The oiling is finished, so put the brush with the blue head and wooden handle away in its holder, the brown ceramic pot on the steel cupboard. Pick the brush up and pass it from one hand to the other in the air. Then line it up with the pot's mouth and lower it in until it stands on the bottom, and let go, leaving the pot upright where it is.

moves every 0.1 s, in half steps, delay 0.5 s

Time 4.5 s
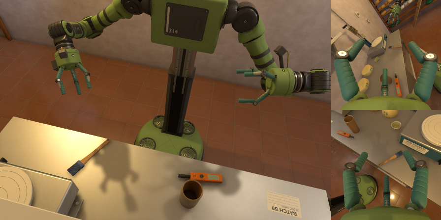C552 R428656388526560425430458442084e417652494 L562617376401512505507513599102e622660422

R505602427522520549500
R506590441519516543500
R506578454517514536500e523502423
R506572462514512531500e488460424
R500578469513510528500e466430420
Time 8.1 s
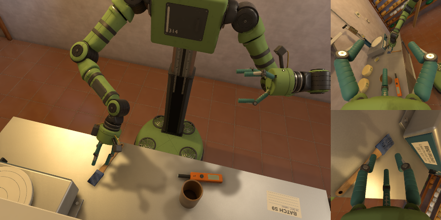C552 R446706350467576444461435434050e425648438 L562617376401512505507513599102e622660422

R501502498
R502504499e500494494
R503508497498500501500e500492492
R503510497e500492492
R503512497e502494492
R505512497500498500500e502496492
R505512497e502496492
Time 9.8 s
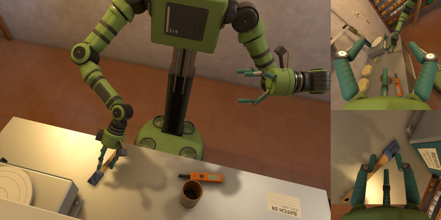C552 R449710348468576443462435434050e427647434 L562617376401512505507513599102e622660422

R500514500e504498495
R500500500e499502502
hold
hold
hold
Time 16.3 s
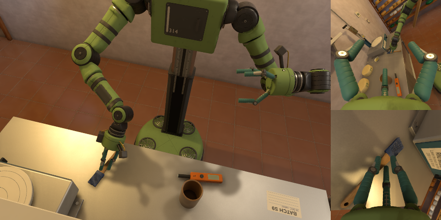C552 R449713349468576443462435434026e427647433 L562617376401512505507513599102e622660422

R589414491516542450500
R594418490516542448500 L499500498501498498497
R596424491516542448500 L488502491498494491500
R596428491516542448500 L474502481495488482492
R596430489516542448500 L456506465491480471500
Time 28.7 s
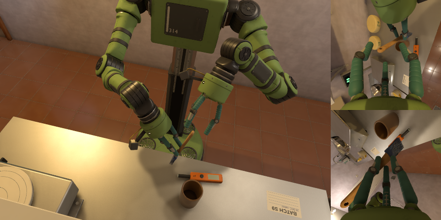C552 R515660341555579472428562531026e454643414 L526630344459573446473547584067e603632385

L485530479
L489518489
L495510495
hold
L500502500500502500467
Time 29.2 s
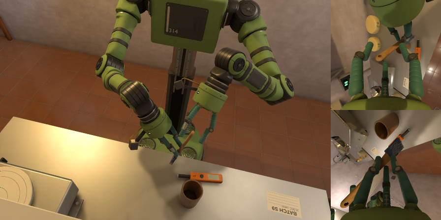C552 R515660341555579472428562531026e454643414 L522637339459574446472546584057e601635386

L500500500
hold
hold
hold
L500498500498498499494
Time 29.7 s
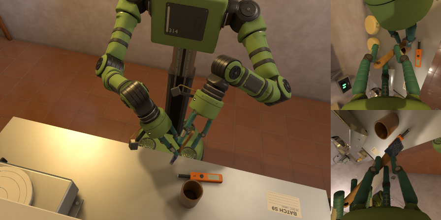C552 R515660341555579472428562531026e454643414 L521639337459574446473546584032e600636386

L500500500498498499504
hold
L500500500500500500500
hold
hold
hold
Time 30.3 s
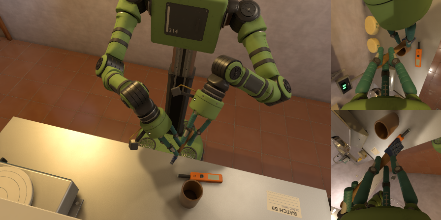C552 R515660341555578472428562531026e454643414 L521639337459574447473546585014e600636386

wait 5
R500500500500500500516
hold
hold
hold
R495492503500500500520
R483478508
R467458516 L504492493499500498500
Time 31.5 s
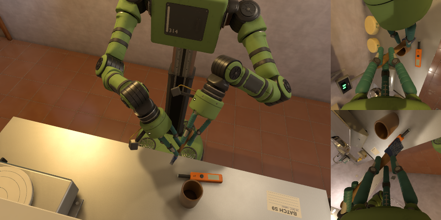C552 R515660341555579472428562531035e454643414 L521639337459574447473546585014e600636386

R450440524 L509478482497502495500
R436428530 L519462462496506491500
R425422531 L531448440495510488500
R423426531 L540454424494512484500
R428436530 L546482415492514483500
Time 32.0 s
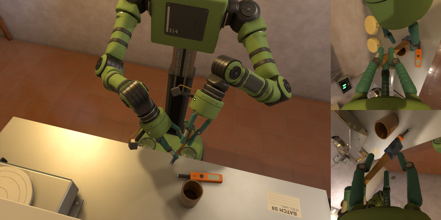C552 R514658342555579472428562531062e453643414 L521639337459574447473546585014e600635386

R437448524 L542520422493512481500
R449462519 L532556442492512483500
R463474515 L520572464494510486500
L511572482495508488500
L506554493
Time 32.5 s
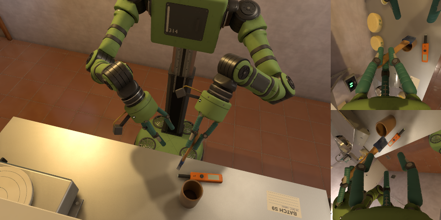C552 R501645347555578472428562531062e443638416 L526632328462575447481550584014e600628383

L502534499
L502516501499502498500
hold
hold
hold
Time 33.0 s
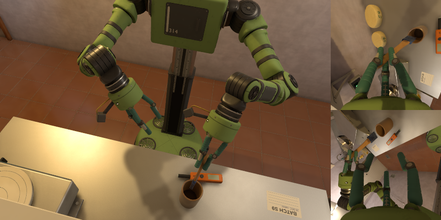C552 R493638350555578472428562531062e438636417 L531642319465577446492555583014e602631385

R500500500 L498514501
L498534501
L498560501
L499582502e505544520
L499596502
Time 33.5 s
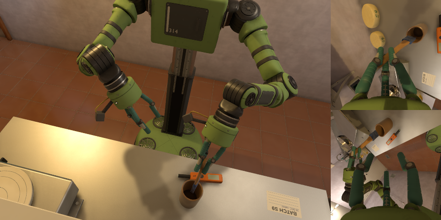C552 R492638350555579472428562531062e438636417 L531645319466577446494556583014e603631385

L499600502
L500590500
L500578500
L500562500
L499546502
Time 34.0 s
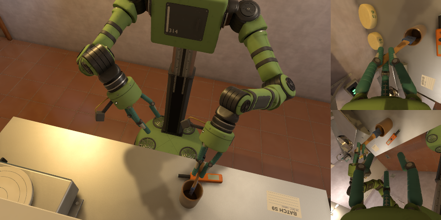C552 R492638350555579472428562531062e438636417 L531656319466577446494556583014e604637388

L499532502
L500522500
L500514500
hold
hold
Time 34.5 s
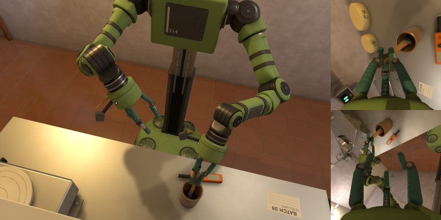C552 R492638350555579472428562531062e438636417 L531671319466577446494556583014e604643391

hold
L502502501502500501540
L501502502502500501540
L501500502502500501540
L501496502500500500540
L503492505500500500540
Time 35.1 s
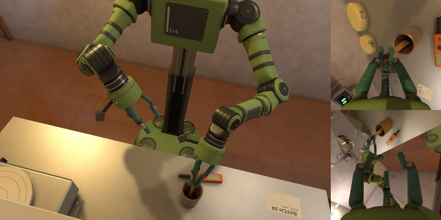C552 R492638351555578472428562531062e438636417 L530673319466577446494556583014e604644392

L506486508500500500535
L513470520
L522452533
L532428550
L541412563
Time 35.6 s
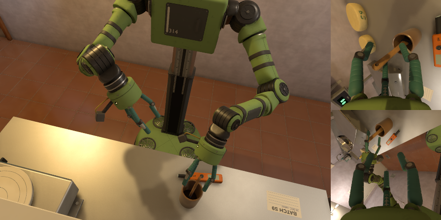C552 R492638350555579472428562531062e438636417 L531674319466577446494555583081e604644392

L542408565
L538418560
L526444542
hold
hold
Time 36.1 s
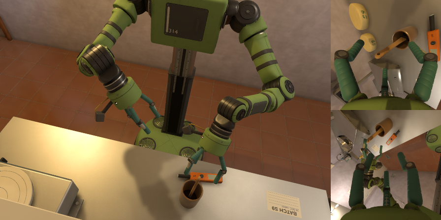C552 R492638350555578472428562531062e438636417 L535664326466577446494555583102e611641393

hold
L500498500
hold
hold
hold
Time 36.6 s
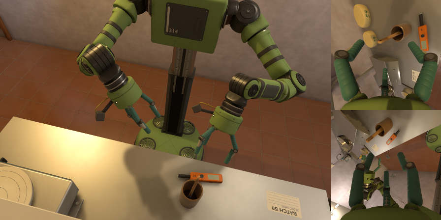C552 R492638350555578472428562531062e438636417 L540653334466577446494555583102e617637394

hold
hold
hold
hold
hold
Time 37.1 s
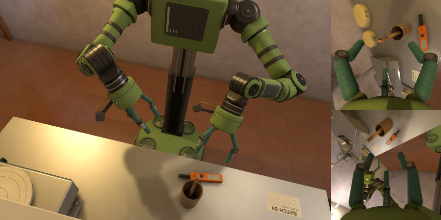C552 R493638350555579472428562531062e438636417 L540653334466577446494555583102e617636394

hold
hold
hold
hold
hold
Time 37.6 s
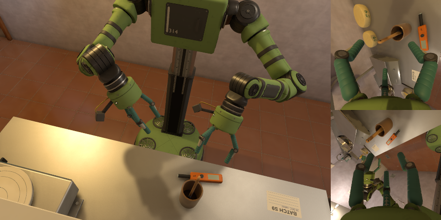C552 R492638350555579472428562531062e438636417 L540653334466577446494555583102e617636394

hold
hold
hold
hold
hold
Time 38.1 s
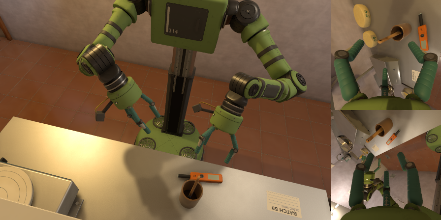C552 R492638350555579472428562531062e438636417 L540653334466577446494555583102e617636394

hold
hold
hold
hold
hold
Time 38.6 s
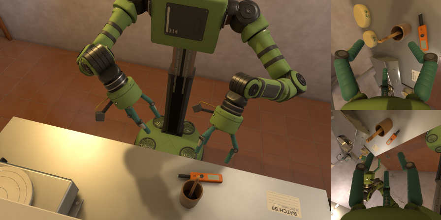C552 R492638350555579472428562531062e438636417 L540653334466577446494555583102e617636394

done
